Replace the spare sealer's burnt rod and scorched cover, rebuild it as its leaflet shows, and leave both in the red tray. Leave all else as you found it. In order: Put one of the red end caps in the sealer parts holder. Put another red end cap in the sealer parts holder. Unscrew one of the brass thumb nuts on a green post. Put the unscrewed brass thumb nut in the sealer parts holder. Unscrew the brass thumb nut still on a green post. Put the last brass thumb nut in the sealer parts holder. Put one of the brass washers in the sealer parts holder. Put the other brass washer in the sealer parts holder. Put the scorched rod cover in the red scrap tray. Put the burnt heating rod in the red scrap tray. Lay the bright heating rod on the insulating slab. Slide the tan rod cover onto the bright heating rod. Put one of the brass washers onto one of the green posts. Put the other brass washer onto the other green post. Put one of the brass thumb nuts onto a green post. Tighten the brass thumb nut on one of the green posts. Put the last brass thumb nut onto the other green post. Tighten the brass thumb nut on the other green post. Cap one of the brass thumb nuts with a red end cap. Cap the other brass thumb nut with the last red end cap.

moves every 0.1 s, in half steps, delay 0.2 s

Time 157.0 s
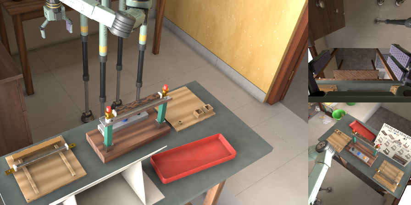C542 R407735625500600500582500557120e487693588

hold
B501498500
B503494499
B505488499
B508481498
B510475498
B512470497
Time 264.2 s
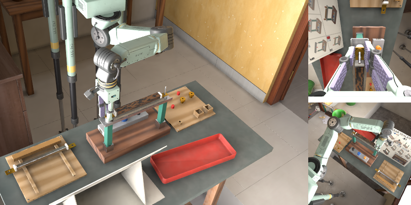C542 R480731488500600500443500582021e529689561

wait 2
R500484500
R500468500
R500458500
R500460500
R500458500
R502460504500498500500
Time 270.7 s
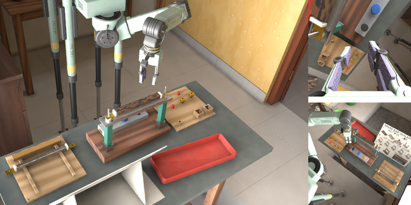C542 R519729543500600500408500538039e551689622

R475472403500542500500
R481490405498540500500
R486504413498536500500
R493514434498528500500
R498518458498518500500
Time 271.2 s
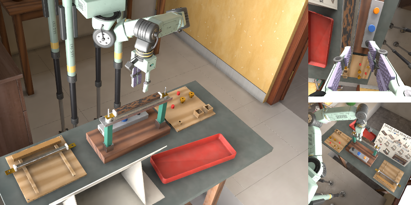C542 R510719517500600501431499573039e546686594

R501514482498510500500
hold
hold
hold
hold
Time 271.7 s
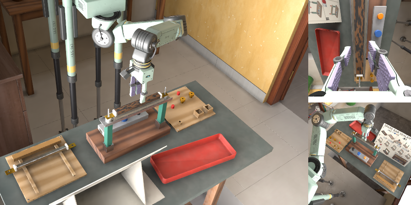C542 R509721507500600501444499583039e544688585

R502522500
R502542502
R502542502
R500528500
R500512500
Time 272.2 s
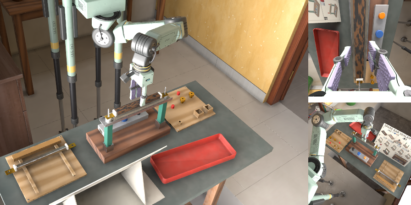C542 R509727508500600500443500582039e545690586

hold
hold
R500500500500498500477
hold
hold
hold
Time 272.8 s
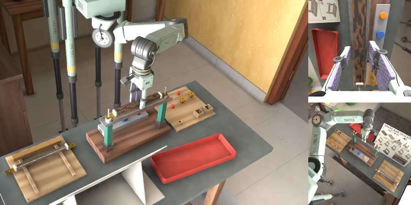C542 R509729508500600500443500582039e546692586

hold
hold
hold
hold
hold
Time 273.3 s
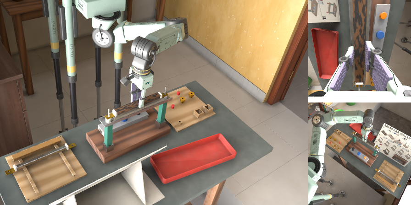C542 R509730508500600500443500582023e546692586

hold
R500488500
R500476500
R500466500
R502464498
R517462487500502500500
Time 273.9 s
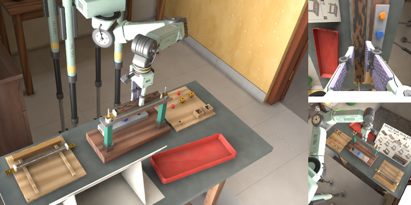C542 R509726508500600500443500582022e546691586

R535468476500504500500
R564488465500504500500
R588512462500504498500
R602536467498504498500
R599552477498506498500
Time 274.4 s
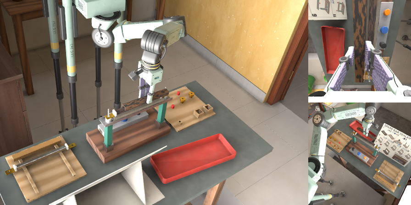C542 R519720502499600501445499583022e544688584

R597564485
R595570489500506500500
R588574492498506500500
R588576494498506498500
R586576492498504498500
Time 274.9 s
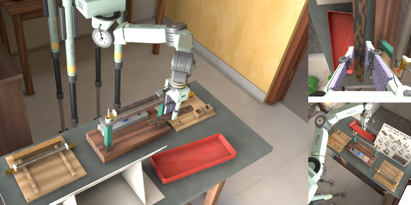C542 R544735497499600501449499586022e547697583

R586578492500504498500
R585580490500504498500
R583582486498506498500
R581582482498506500500
R575578482498504498500
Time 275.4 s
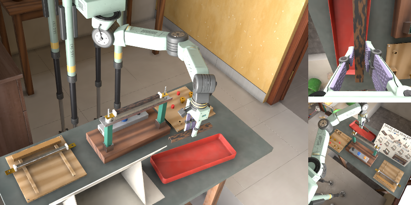C542 R567755494500600501452499588022e549708582

R555566483498504498500
R535548488
R516526493
R504508496500500498500
hold
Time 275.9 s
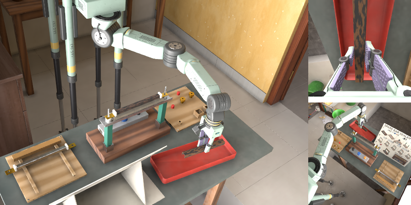C542 R582772491499600500456500590022e546717573

R500500500
hold
hold
R498522494
R499544490500502500500
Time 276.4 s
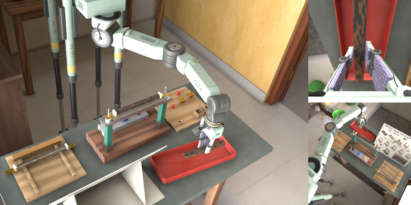C542 R582772490500600500456500590022e546717573

R500556492
R502554498
R500542500
R500528500
hold
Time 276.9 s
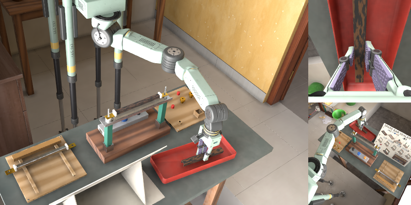C542 R582784489500600501457500590022e545722571

hold
R500500500
hold
R500500500500500500510
hold
hold
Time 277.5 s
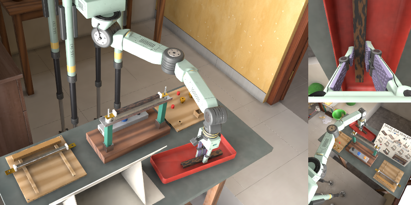C542 R582786489500600500457500590022e545724571

hold
hold
hold
R500486500
R500472500
R500458500
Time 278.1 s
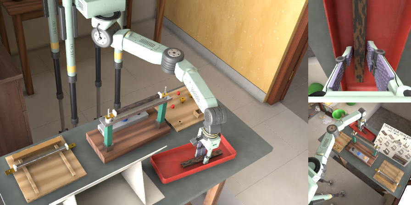C542 R582786489500600500457500590033e545724571

R496454502
R482442503500498500500
R464434508500496500500
R445426509500496500500
R435424511500496502500
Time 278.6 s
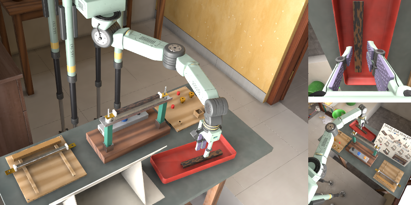C542 R579774489500600500456500590033e546719573

R429424510500496502500
R427424512502496502500
R423422512502496502500
R425422512500494500500
R427426512500494500500
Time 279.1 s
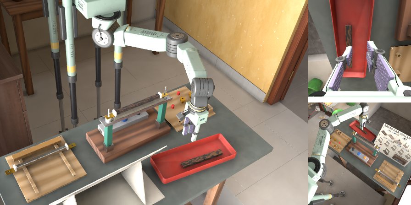C542 R564756492500600500453500588033e549709580

R423426512502496502500
R423428514502496502500
R423430516502496502500e490470499
R421434518500496502500
R417440520500494502500
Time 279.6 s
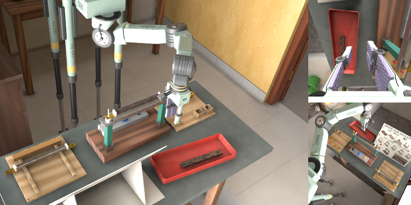C542 R542734496501600500449501586033e547698583

R415444524
R415452528502496502500
R414464530502496502500
R422480530500496502500
R441496523500496502500
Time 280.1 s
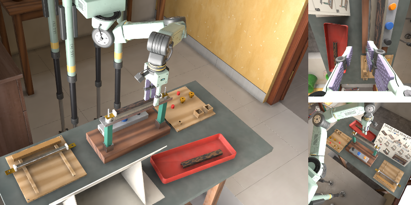C542 R520719503501600500445500583033e544689584

R463508516
R484508507
hold
hold
hold
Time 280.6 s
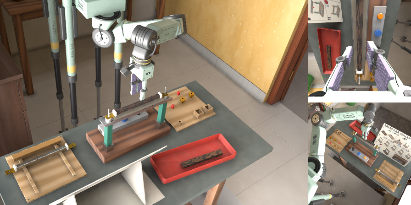C542 R509719508500600500443500582033e544687586

R500520498
R498540498
R498548498
R500542498
R500532500
R500520500
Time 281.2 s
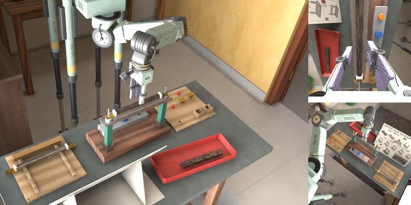C542 R508724507500600500443500582033e545690586

R500510500
hold
hold
R500500500500500500476
hold
hold
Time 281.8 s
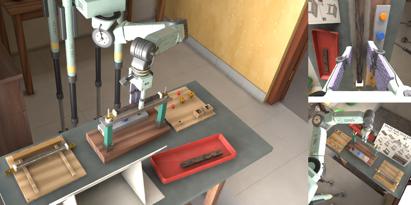C542 R508730507500600500443500582033e546693586

hold
hold
hold
hold
hold
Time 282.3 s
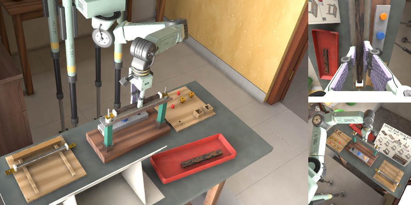C542 R508730507500600500443500582016e546693586

hold
hold
R500484500
R500468500
R500456500
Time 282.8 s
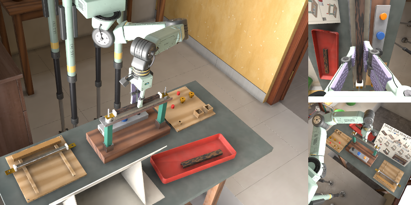C542 R508730507500600500443500582016e546693586

R500452500
R500452500
R502454500
R518464497
R540478494500502500500
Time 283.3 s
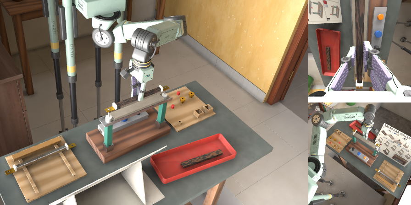C542 R509720507500600500443500582016e544688585

R568502493500504500500
R586526494500504498500
R592548495500504498500
R588560496500506500500
R582570500500506500500e519520529
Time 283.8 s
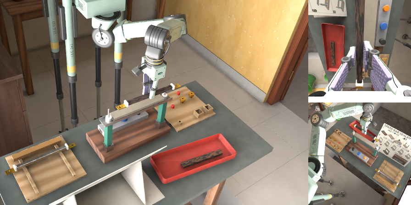C542 R522717506500600500445500584016e545688587

R580574500500506498500e515516529
R576576498498504498500e517532521
R572580496498504500500e517542511
R573584492500506500500
R571582488
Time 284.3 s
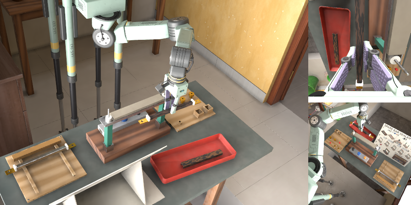C542 R544736505500600500449500586016e550696592

R567580483500504498500
R567580479498506498500
R565578473498506500500
R564576471498506500500
R545560476
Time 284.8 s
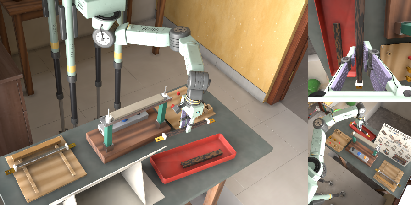C542 R562758501500600501454499589016e552708590

R529544483500502498500
R512522491
hold
hold
hold
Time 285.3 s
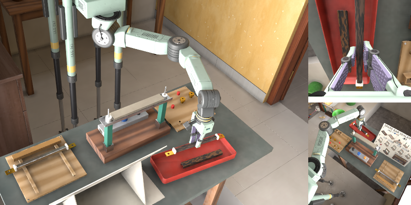C542 R573772496499600501456499590016e551716584

hold
hold
R498520498
R496542498
R498556500
